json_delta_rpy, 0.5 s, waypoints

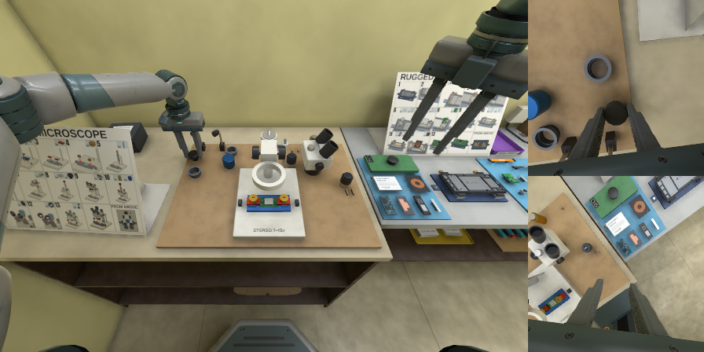R 467 -323 300, 0 0 -100, -71 -71 0, 47. L 714 264 39, 0 0 -100, 0 100 0, 40. Base. Head 0 48. Camera 135 -1 561, 67 0 -74, 0 -100 0

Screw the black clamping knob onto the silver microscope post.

{"right": {"position": {"x": 0.0, "y": 0.1, "z": 0.0}, "rotation": {"roll": -0.1, "pitch": 0.0, "yaw": 0.0}}, "left": {"position": {"x": -11.9, "y": -31.2, "z": 54.4}, "rotation": {"roll": 0.0, "pitch": 0.0, "yaw": 13.5}, "grip": 0.22}, "base": {"forward": 0.1, "left": -0.1, "turn_left": 0.0}, "head": {"pan": -0.1, "tilt": 0.0}}
